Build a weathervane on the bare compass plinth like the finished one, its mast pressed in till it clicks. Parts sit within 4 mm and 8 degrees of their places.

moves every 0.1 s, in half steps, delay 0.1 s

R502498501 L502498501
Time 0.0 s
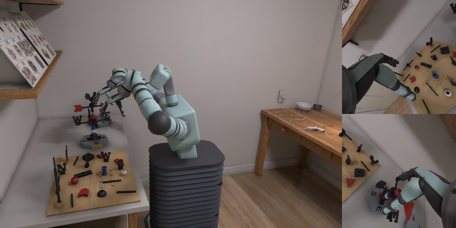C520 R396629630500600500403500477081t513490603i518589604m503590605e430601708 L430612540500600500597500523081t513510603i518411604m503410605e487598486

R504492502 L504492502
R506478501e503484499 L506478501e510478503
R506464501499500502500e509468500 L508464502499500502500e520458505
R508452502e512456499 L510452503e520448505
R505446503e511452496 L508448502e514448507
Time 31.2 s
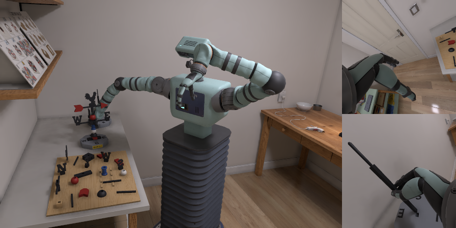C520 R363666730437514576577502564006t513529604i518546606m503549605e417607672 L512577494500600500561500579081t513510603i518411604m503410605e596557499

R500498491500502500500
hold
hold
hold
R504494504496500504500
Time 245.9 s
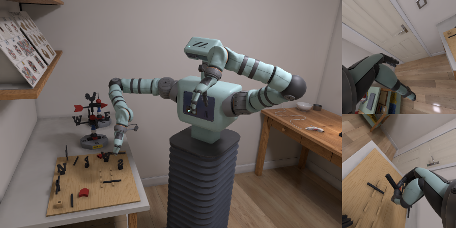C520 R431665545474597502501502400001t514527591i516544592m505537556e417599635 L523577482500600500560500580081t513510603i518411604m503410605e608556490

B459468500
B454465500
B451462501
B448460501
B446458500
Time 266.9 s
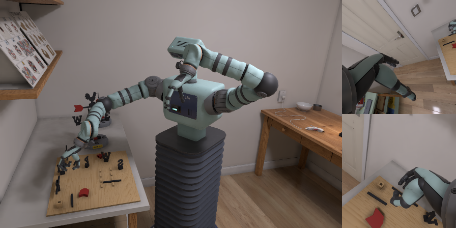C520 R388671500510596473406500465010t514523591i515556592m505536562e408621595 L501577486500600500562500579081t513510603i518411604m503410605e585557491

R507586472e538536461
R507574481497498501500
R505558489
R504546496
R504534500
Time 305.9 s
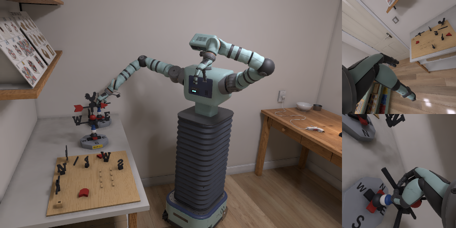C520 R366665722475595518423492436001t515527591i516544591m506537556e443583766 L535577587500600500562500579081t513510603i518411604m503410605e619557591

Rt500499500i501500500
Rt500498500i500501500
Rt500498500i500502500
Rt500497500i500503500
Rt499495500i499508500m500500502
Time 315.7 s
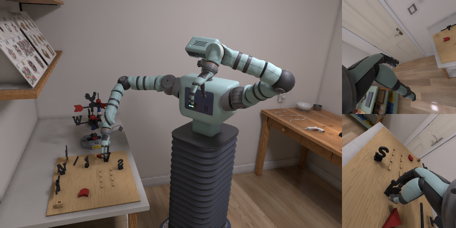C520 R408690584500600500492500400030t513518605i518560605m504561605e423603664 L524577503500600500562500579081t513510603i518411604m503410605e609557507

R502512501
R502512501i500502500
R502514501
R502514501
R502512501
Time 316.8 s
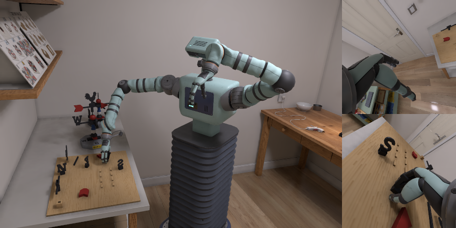C520 R408698584500600500492500400029t513518605i518560605m504560605e423609662 L524577503500600500562500579081t513510603i518411604m503410605e609557507

Rm500495500
Rt500505500i500495500m500495500
Rt500505500i500495500m500495500
Rt500505500i500495500m500495500
Rt500505500i500495500m500495500
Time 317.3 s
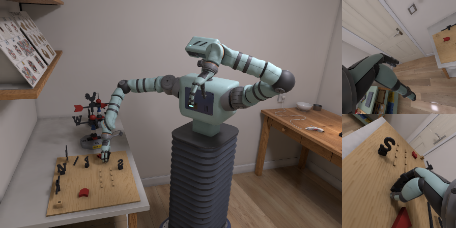C520 R408698584500600500492500400017t513524605i518554605m504553605e423609662 L524577503500600500562500579081t513510603i518411604m503410605e609557507

Rt500501500i500494500m500495500
Rt500505498i500497499m500499499
Rt501512496i499494497m500498498
Rt502519493i499492496m500496497
Ri499491496
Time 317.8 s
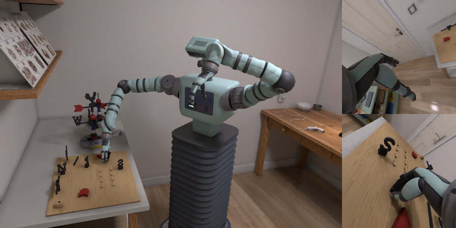C520 R408698584500600500492500400012t513525605i518550605m504550605e423609662 L524577503500600500562500579081t513510603i518411604m503410605e609557507

R503494499m500495498
R503480499t501516495i500490496
R502462501i500489496
R503438504e499460511
R503418504e502446519
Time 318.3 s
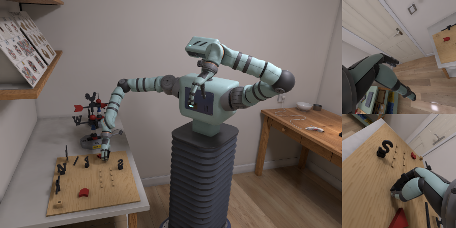C520 R408694584500600500492500400011t513527604i518551605m504551605e423606663 L524577503500600500562500579081t513510603i518411604m503410605e609557507

R502404505498502499500e506442528
R501398507498506499500e510440530
R499394511496512500500
R496394516493520501500
R495398524493524501500
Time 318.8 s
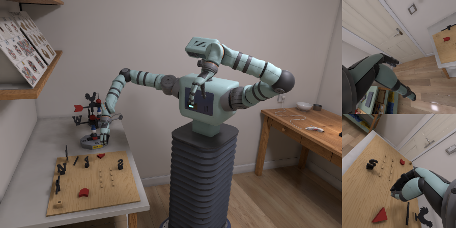C520 R408668585499600498487498401011t513527604i518551605m504551605e426590671 L524577503500600500562500579081t513510603i518411604m503410605e608557507

R493402532495528502500
R497412541496530500500
R499426547496528500500
R499454542498522499500
R502480532500516500500
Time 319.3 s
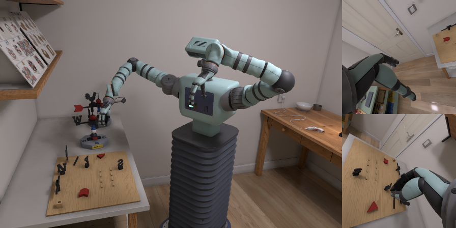C520 R406643596497600493460492409011t513527604i518551605m504551605e438574686 L524577503500600500562500579081t513510603i518411604m503410605e608557507

R503494517
hold
hold
hold
hold
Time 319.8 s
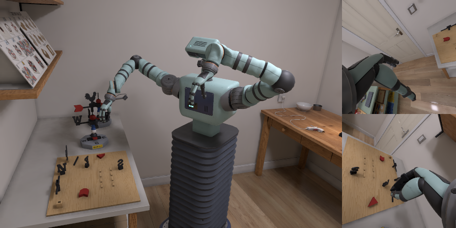C520 R406642599497600493456492411011t513527604i518551605m504551605e440572687 L524577503500600500562500579081t513510603i518411604m503410605e608557507

hold
hold
R501498503
hold
hold
hold
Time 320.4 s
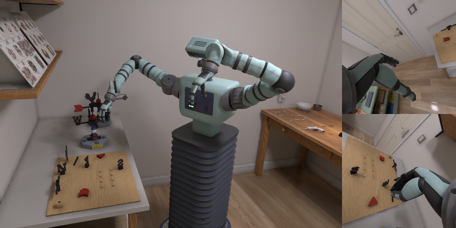C520 R406642599496600493456492411011t513527604i518551605m504551605e440572687 L524577503500600500562500579081t513510603i518411604m503410605e608557507

B498499500
B492495500
B483489500
B473484500
B465479500
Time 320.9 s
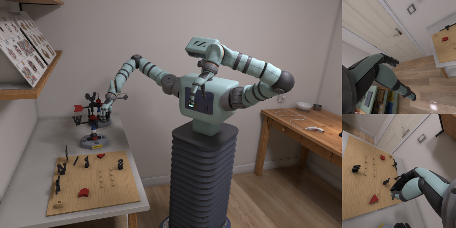C520 R407642606496600494456493411011t513527604i518551605m504551605e441572696 L525578509500600501562499579081t513510603i518411604m503410605e610557516

B458475500
B452472500
B448469500
B445467500
B444466500
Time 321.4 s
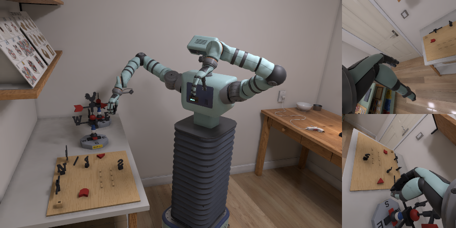C520 R411642634496600493456492411011t513527604i518551605m504551605e444572719 L529577538500600500562500579081t513510603i518411604m503410605e613557539

B443466500
B445467500
B448469500
B452471500
B459475500
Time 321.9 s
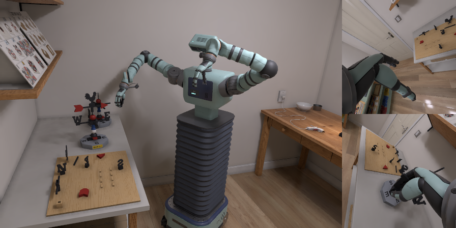C520 R415642670496600493456492411011t513527604i518551605m504551605e448572754 L533577574500600500562500579081t513510603i518411604m503410605e617557574

B466479500
B474484500
B482490500
B491495500
hold
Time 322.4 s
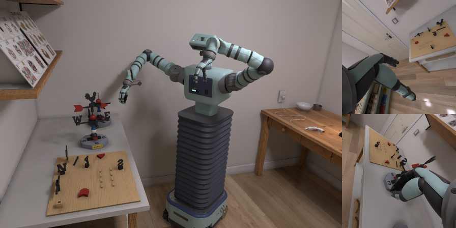C520 R417642688496600493456492411011t513527604i518551605m504551605e451573774 L536577592500600500562500579081t513510603i518411604m503410605e620557594

hold
Rm500494498
hold
hold
hold
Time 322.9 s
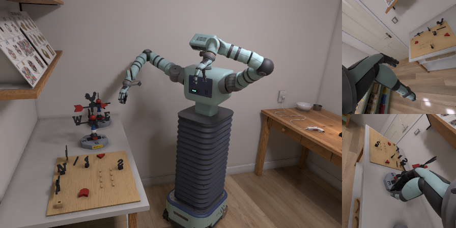C520 R417642686497600493456493411011t513527604i518551605m503551605e451573775 L535577590500600500562500579081t513510603i518411604m503410605e620557595

hold
hold
hold
R487494507500506500500
R469492518500514500500
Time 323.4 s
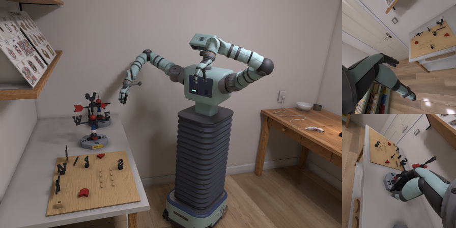C520 R417642687497600493455492411011t513527604i518551605m503551605e451573775 L535577590500600500562500579081t513510603i518411604m503410605e620557595

R450488528501522498500
R432486537503526499500
R421486541504530500500
R417492541504530497500
R416502543504528496500
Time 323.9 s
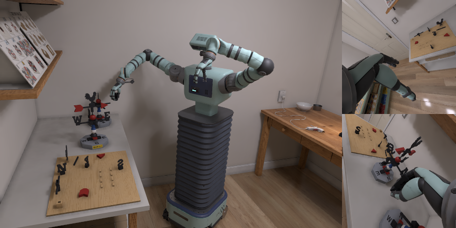C520 R399640696497600496436495424011t513527604i518551605m503551605e451572775 L535577591500600500562500579081t513510603i518411604m503410605e620557595

R420516543506526496500
R437530535505520498500i499490497m501493497
R455540527503512499500
R474538516
R490530511
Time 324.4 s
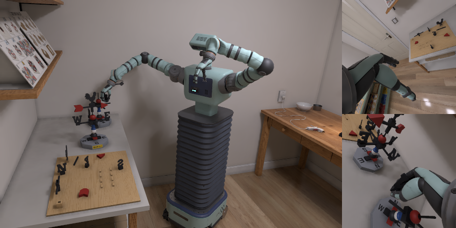C520 R381648705501600500423500436011t513527604i518551605m504550605e446577771 L535577591500600500562500579081t513510603i518411604m503410605e620557595

R498516504
hold
hold
hold
hold
R504510502501498503500
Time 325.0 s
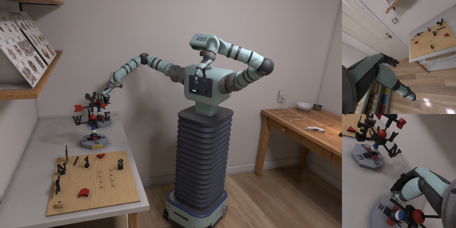C520 R380651706500600500423500436011t513527604i517551605m504550605e445579770 L535577591500600500562500579081t513510603i518411604m503410605e620557595

R505524503502496505500
R505530503502496505500
R504534504500496504500
R505534503500496504500
R503532504502496505500
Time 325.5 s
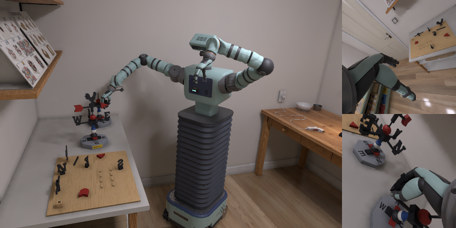C520 R381659706497600501425498434011t513527604i517551605m504550605e444581769 L535577591500600500562500579081t513510603i518411604m503410605e620557595

R499518506
R498506508
R499498506
R500496504
hold
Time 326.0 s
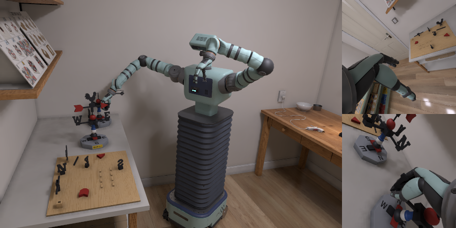C520 R380664708495600501426497432011t513527604i517551605m504550605e443583769 L535577591500600500562500579081t513510603i518411604m503410605e620557595

R499496502
hold
R501496503
hold
R503496504
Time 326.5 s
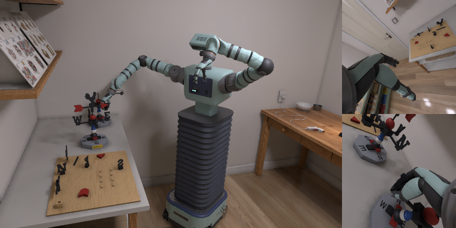C520 R379664708495600501426497432011t513527604i517551605m504550605e443583769 L535577591500600500562500579081t513510603i518411604m503410605e620557595

hold
hold
R502496501
R499496502
hold
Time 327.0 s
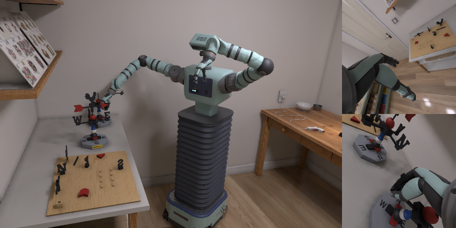C520 R379664709495600501426497432011t513527604i517551605m504550605e443583769 L535577591500600500562500579081t513510603i518411604m503410605e620557595

hold
hold
R497496505
R493494510500502500500
R490494511500504500500
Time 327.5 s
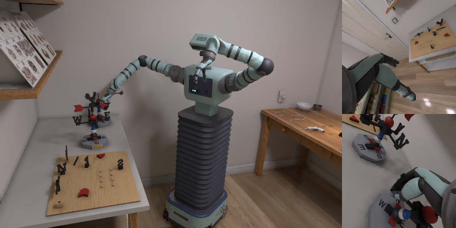C520 R378664710495600501426497433011t513527604i517551605m504550605e443583769 L535577591500600500562500579081t513510603i518411604m503410605e620557595

R490496511
R496496507
R501496503
hold
hold
Rt501512496i500492497m500495497
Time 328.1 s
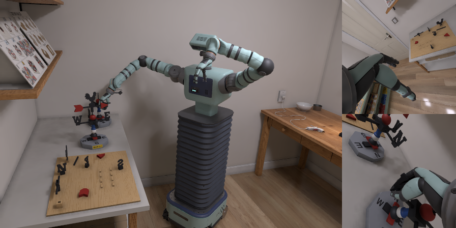C520 R376663711495600502425497434011t513527604i517551605m504550605e443583769 L535577590500600500562500579081t513510603i518411604m503410605e620557595

Rt500504499i500497499m500498499
Rt500499500i500501500m500501500
Rt500499500i500502500m500502500
Rt500499500i500502500m500502500
Rt500498500i500502500m500503500
Rt500494500i500506500m500506500
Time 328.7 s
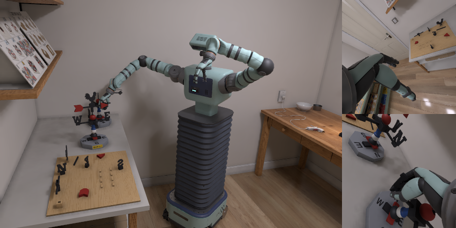C520 R376664711495600502425497434015t514525605i518553605m504552605e443583769 L535577591500600500562500579081t513510603i518411604m503410605e620557595

Rt499493500i500507500m500507500
Rt499495500
Rm499503500
hold
hold
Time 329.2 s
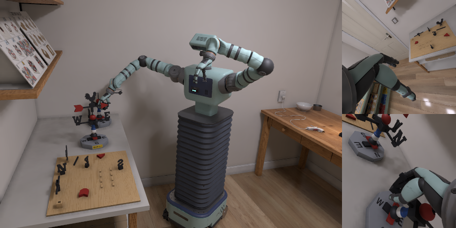C520 R376664711495600502425497434029t513518605i518560605m504560605e443583769 L535577591500600500562500579081t513510603i518411604m503410605e620557595

R502492501
R502476501
R504456500
R504436500
R502424501
R495418497
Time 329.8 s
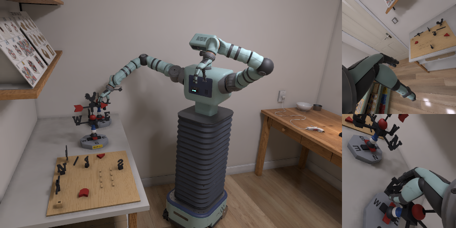C520 R376653711495600502425497434029t513518605i518560605m503560605e446578771 L535577591500600500562500579081t513510603i518411604m503410605e620557595

R486414493
R477412493
R471410490
R467406490
R470404489
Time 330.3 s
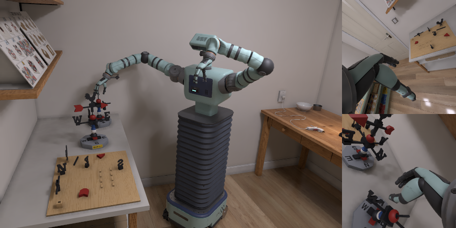C520 R371632710495600501425497434029t513518605i518560605m503560605e446576770 L535577591500600500562500579081t513510603i518411604m503410605e620557595

R485422481
R505450471500496500500
R536498460499486497500
R560542452498476495500
R570558450499470493500
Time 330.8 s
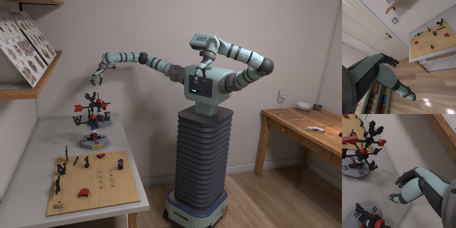C520 R371619701496600501430498428029t513518605i518560605m503560605e444577767 L535577590500600500562500579081t513510603i518411604m503410605e620557595

R573558449500466491500
R571556448498464490500e492506489
R569552448500464491500
R568544449501464494500
R567542451501464494500
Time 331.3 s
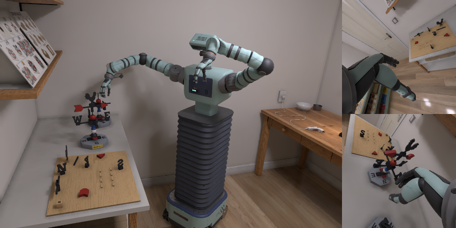C520 R388634688503600501454502411029t513518605i518560605m503560605e442579765 L535577591500600500562500579081t513510603i518411604m503410605e620557595

R566538450501464494500
R563536451500464496500
R564534449499464497500
R564534449499464497500
R564534449501464498500
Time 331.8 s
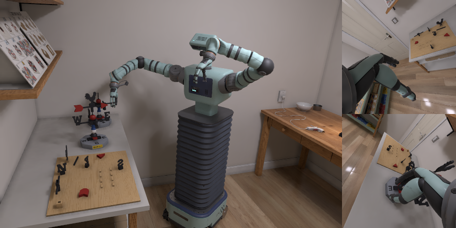C520 R407647673507600504490504401029t513518605i518560605m503560605e437587757 L535577591500600500562500579081t513510603i518411604m503410605e620557595

R564534449500464500500
R566534450500464500500e485526454
R566534448499464502500
R567536447496464503500
R567540447496464503500
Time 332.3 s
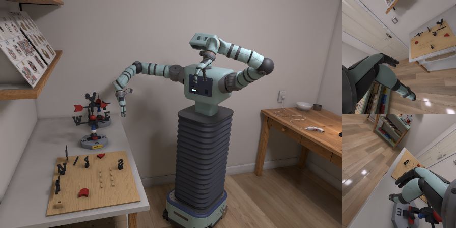C520 R425657658504600506525504403029t513518605i518560605m503560605e433595744 L535577590500600500562500579081t513510603i518411604m503410605e620556595

R567540447496466503500
R564538449496468503500
R551530461496476500500
R535522475496484500500
R519510489
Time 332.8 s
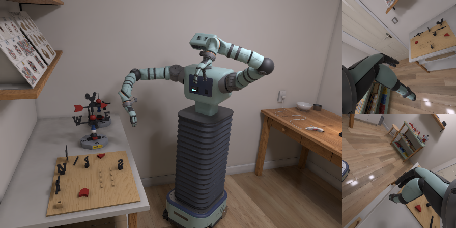C520 R439667646502600504550502413029t513518605i518560605m503560605e432604733 L535577590500600500562500579081t513510603i518411604m503410605e620556595

hold
hold
hold
hold
hold
B502501500
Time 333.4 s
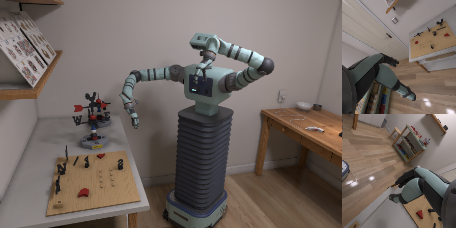C520 R441669644501600503553501415029t513518605i518560605m503560605e432606731 L535577590500600500562500579081t513510603i518411604m503410605e620556595

B510505500
B521509500
B531514500
B540519500
R499502488 B548522500
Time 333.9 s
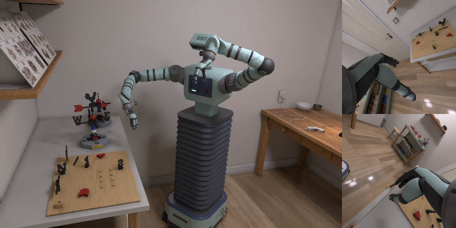C520 R439668637501600502553501415029t513518605i518560605m503560605e430606722 L534576584500600500562500579081t513510603i518411604m503410605e618557586

B553524500
B557526500
B558527500
B558527500
B555526500
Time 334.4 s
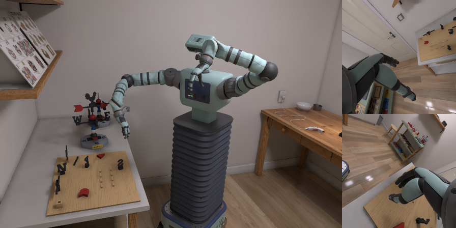C520 R430669600502600503553501415029t513518605i518560605m503560605e421606684 L525577547500600500562500579081t513510603i518411604m503410605e609556548

B550523500
B544520500
B535516501
B526512501
B515507500
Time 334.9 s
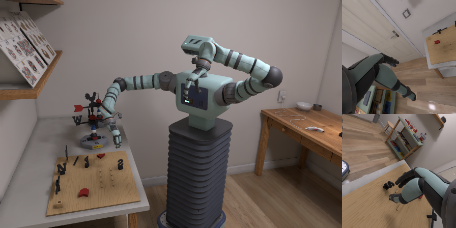C520 R425669575502600503553502415029t513518605i518560605m503560605e416606664 L519578521500600501562499579081t513510603i518411604m503410605e604556527

hold
hold
hold
hold
hold
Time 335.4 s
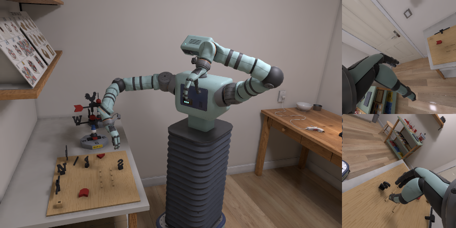C520 R424668572501600502553501415029t513518605i518560605m503560605e415606660 L519577519500600500562500579081t513510603i518411604m503410605e603556523

hold
hold
hold
hold
hold
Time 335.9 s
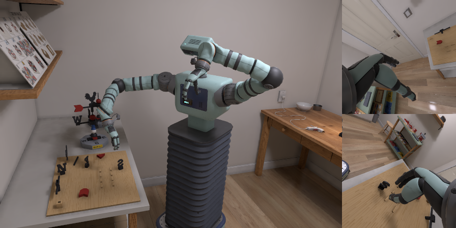C520 R424669572501600503553502415029t513518605i518560605m503560605e415606659 L518577518500600500562500579081t513510603i518411604m503410605e603556523

R513506493500496500500
R523518480497490501500
R531528473496486503500
R536534473496484503500
R528534480497486501500
